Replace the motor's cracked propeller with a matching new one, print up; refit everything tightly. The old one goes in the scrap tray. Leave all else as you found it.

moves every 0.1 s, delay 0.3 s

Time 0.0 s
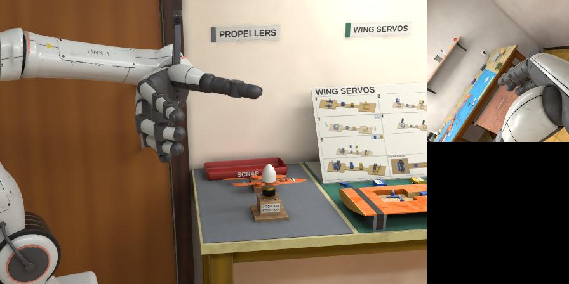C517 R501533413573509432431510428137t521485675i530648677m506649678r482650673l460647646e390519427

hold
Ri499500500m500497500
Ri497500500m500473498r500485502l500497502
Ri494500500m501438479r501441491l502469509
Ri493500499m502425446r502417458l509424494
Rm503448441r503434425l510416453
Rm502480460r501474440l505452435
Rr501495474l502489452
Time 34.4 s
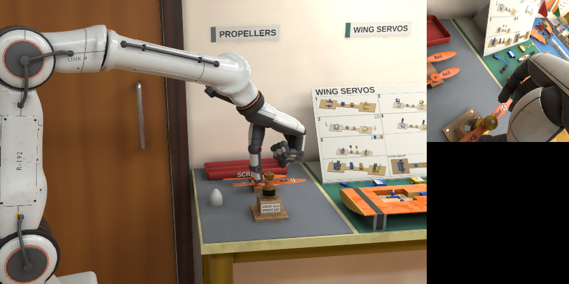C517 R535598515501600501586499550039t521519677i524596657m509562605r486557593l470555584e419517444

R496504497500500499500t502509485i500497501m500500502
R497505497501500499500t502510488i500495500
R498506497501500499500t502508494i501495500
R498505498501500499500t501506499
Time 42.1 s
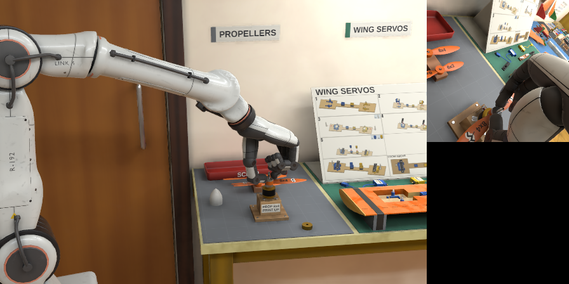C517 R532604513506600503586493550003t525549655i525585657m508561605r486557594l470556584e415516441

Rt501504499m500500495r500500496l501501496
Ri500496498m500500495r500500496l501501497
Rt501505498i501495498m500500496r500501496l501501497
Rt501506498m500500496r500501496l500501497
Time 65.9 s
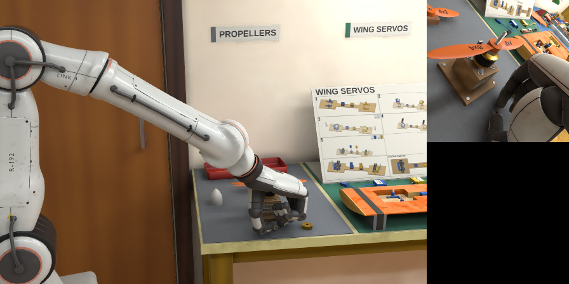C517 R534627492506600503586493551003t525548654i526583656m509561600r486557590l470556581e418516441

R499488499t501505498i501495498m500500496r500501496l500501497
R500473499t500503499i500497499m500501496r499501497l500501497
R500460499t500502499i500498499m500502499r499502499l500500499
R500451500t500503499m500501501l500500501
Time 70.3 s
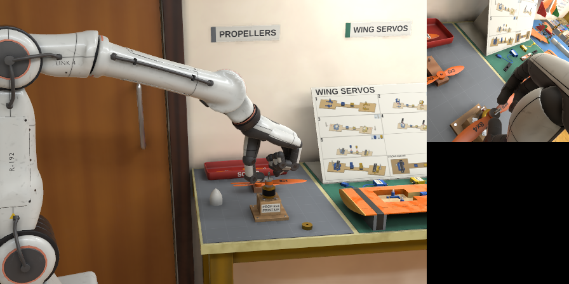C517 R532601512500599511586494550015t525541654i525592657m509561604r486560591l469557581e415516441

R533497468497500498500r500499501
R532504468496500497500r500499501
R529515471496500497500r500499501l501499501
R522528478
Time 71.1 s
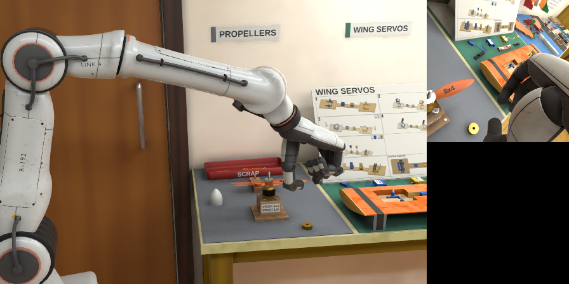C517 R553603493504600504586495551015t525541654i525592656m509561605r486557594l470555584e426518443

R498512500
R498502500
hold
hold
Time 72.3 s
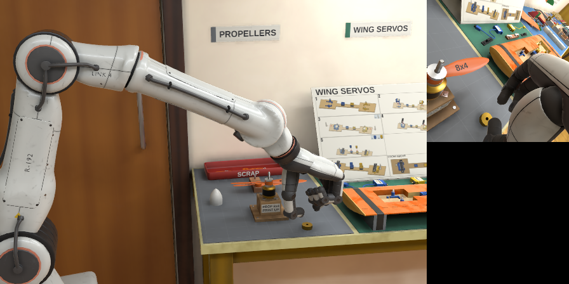C517 R553617493505600503586494550015t525541654i525592656m509561605r486557594l470555584e431519444

R498515500
R498516499
R499515499
R499512500
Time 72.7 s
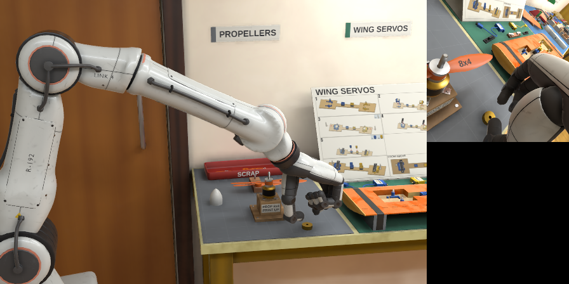C517 R553620493505600503586494550015t525541654i525592656m509561605r486557594l470555584e432519444

R499506500
hold
R499501499t500504501i500495501
hold
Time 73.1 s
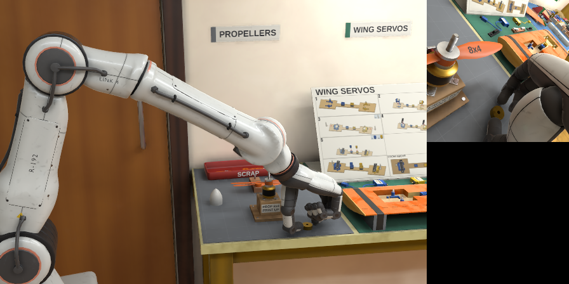C517 R553627493505600503586494550015t525541654i525592656m509561605r486557594l470555584e434520445

Ri501495500
Rt500503500i501494499
hold
Rt500499500i500499499
Rt500502499i500497498m500500498r500500498l500500499
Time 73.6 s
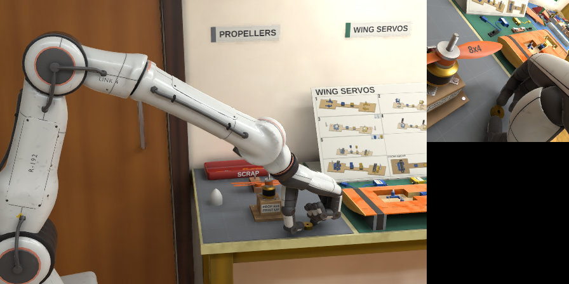C517 R553627493505600503586494550009t525544654i525588657m509561605r486557594l470555584e434520445

Rt501505498i501494497m500500495r500500496l501500496
Rr500500496l501501496
Rt500507498i501493497m500500495r500500496l501501496
Rm500500496r500500496l501501496
Ri501493498m500500496r500501496
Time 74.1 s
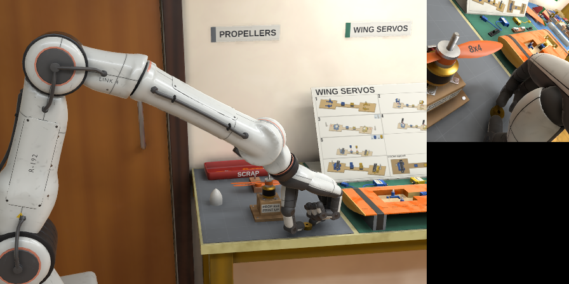C517 R553627493505600503586494550007t525545653i526585656m509561601r486557591l470556581e434520445

Rm500500496r500501496l500501497
R499497500t501506498m500500496r500501496l500501497
R499493500m500500496r500501496l500501497
R500482500t501507498m500501496r500501497l500501497
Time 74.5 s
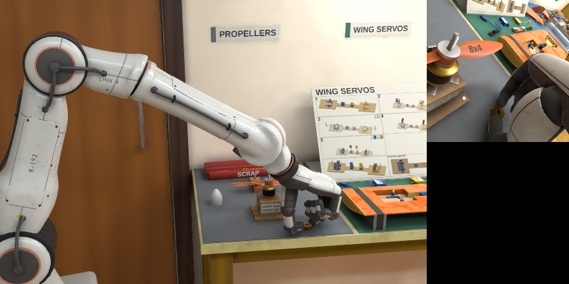C517 R553627493505600503586494550007t524545653i525585656m509561596r486557586l470557577e434520445

R500468499r499501497l500501498
R499457499m500502498r499502498l500501499
R499451499
R495452503
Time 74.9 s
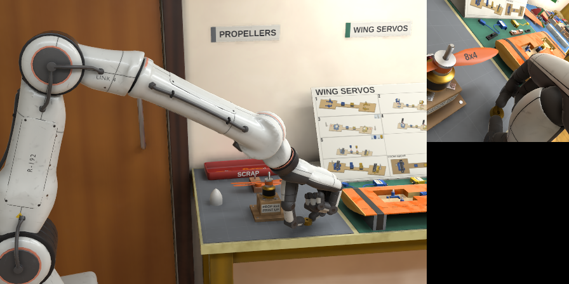C517 R553624493505600503586494550007t524545654i525584657m509562591r486558582l469558573e433519445

R489455510
R480465519
R471481528
R465493534
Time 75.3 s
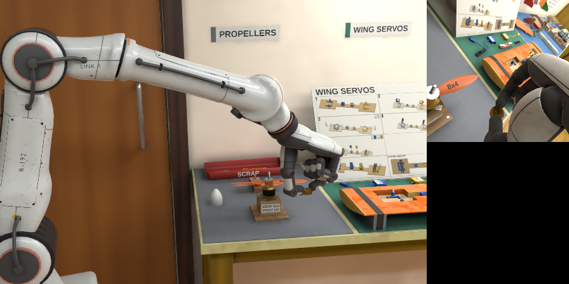C517 R552604494505600503586494550008t524545654i525584657m509564589r486560580l469559572e426518443

R463498535
R471501527
R484505515
R494506506
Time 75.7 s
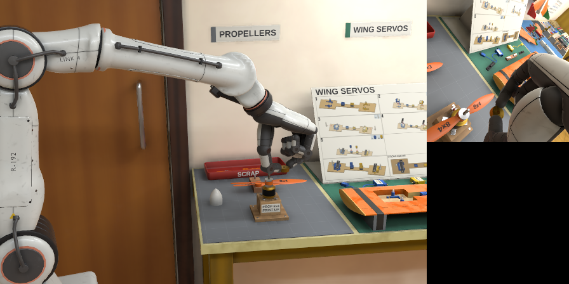C517 R539595507506600502587494550008t524545654i525584657m509564589r486560580l469559572e417516442

hold
hold
hold
hold
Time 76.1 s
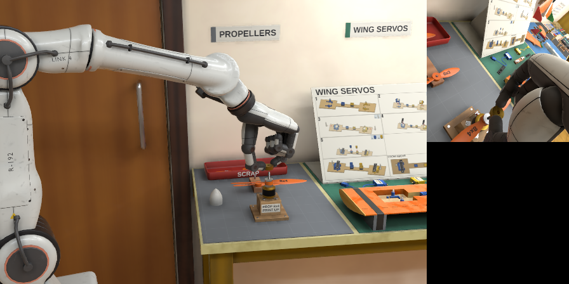C517 R532596513505600502586494550008t524545654i525584657m509564589r486560580l469559572e414516441

hold
R500500498r500502499
hold
hold
hold
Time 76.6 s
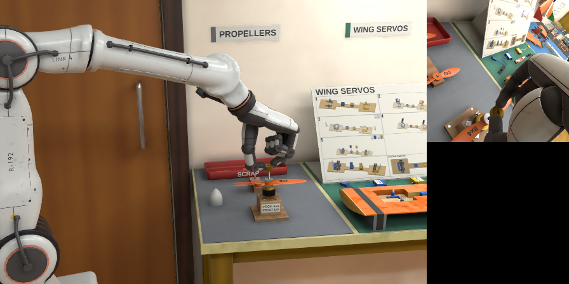C517 R532597513505600502586494550008t524545654i525584657m509564589r486560580l469559572e414516441

R500501500
R500502500
R499503500
R499502500
R500503499
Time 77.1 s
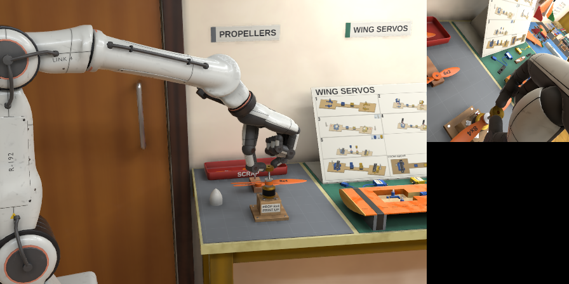C517 R532597513505600503586494550008t524545654i525584657m509564589r486561579l469559572e414516441

R500504499
R500505499
R499505499
R499505499
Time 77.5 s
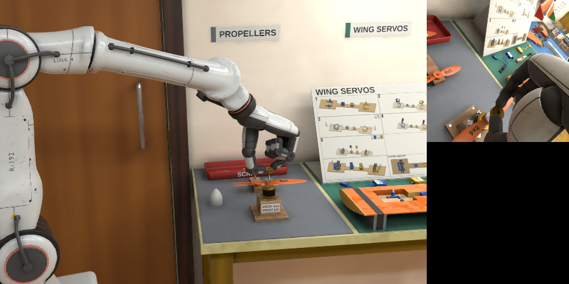C517 R532599513505600502586494550008t524545654i525584657m509564589r486561579l469559572e414516441

R499504499
hold
R499500499
hold
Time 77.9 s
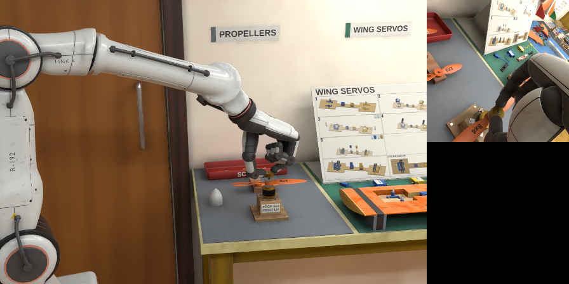C517 R532601513505600503586494550008t524546654i525584657m509564589r486561579l469559572e415516441

hold
Rt501503499i501497499
R499498500t500499500i500499500
Ri500501500
Rt500498500i500501500
R500497499500500501500t500498500i500502499
R501496500t500497500i499503499
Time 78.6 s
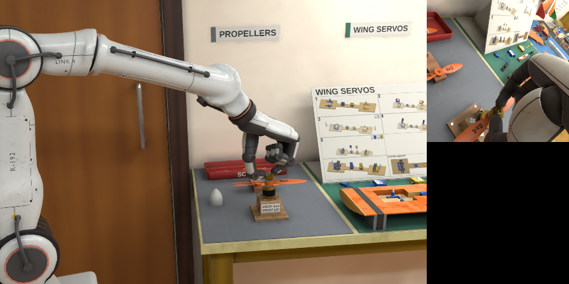C517 R532602513505600503586494550009t524545654i525585658m509564589r486561579l469559572e415516441

R502496501499500501500t500492500i499509499m500499506r500497504l501498504
R502495501499500502500t498488503i498513500m500499508r500498504l500498504
R504494502499500502500t496486511i497516509m500500508r500497509l501497508
R504495502t497487518i497516520m500500508r500499506l500499505
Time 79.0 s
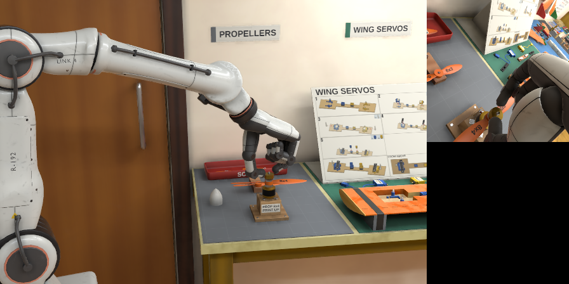C517 R533601513504600502586496550014t524542654i525589657m509564589r486561580l469559572e415516442

R504496502499500501500t502489517i499512518m500499507l500500504
R504495502499500501500t502494510i500505509m500499506r500500503l501500502
R504496503t500498503r500500503l501500502
R504498503500500501500t501500501r500500503l501500502
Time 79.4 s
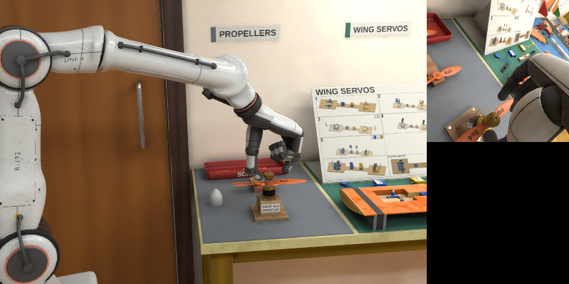C517 R534599514501600501587499550042t521524670i521611673m509563601r486558589l469556580e418516443

R503499502r500500503l500500502
R503499503t499499500r500499502
R504499512t498500500l501499501
R508499521t498500500
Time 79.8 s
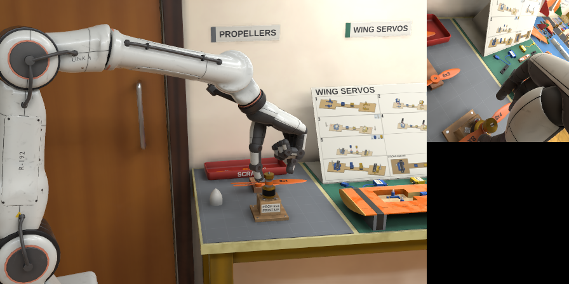C517 R536598516500600500587500550046t523520677i521613678m509562605r486558592l470556583e421517445

R516499521
R524499512t499505500
R525500493t498506499
R518499476t497505499
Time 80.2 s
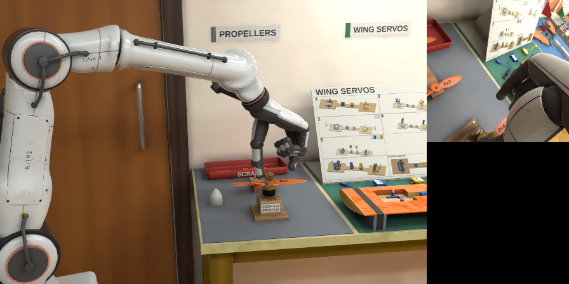C517 R539598522499600499587501550051t522515677i521613678m509562605r486557594l470555584e425518448

R500499471
R482499478t497499500
R475499493t500496501
R477499506t502494501
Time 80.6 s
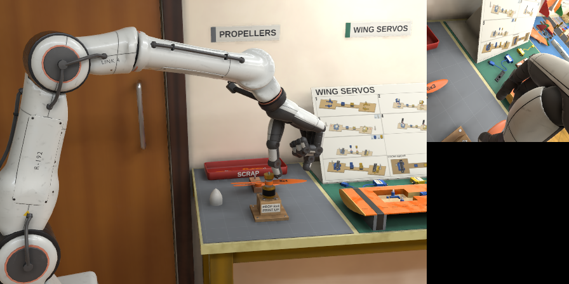C517 R548598519499600499587501550044t522523676i521613678m509562605r486557594l470555584e432520450

R485499517t506495501
R496500523t509500501
R512500522t509505500
R523500513t504509500
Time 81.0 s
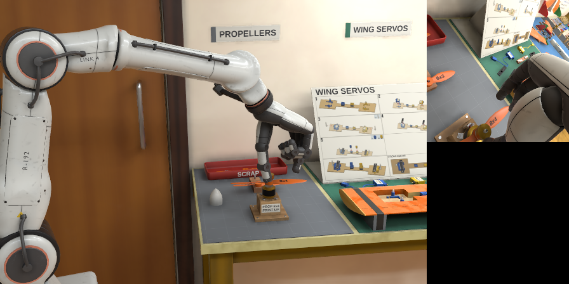C517 R539598517500600500586500550050t515516676i521613678m509562605r486557594l470555584e424517446

R524500493t501508500
R517499476t498504500
R499498473t497500500
R482499479t495497500
